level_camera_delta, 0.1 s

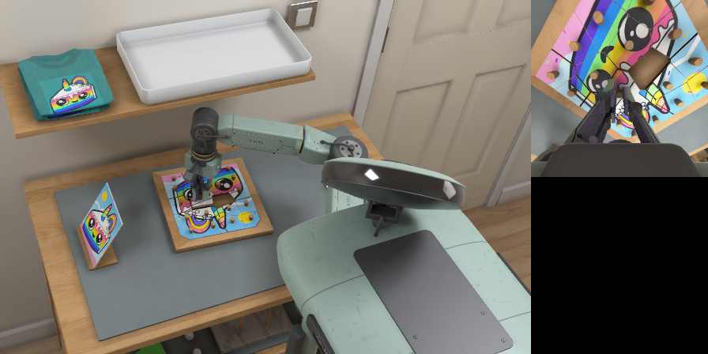R -44 1405 1314, 0 100 0, 89 0 -45, 9. Base. Camera 1463, 7 71 70, 100 -9 0

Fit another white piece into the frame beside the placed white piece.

R500505500500499500497
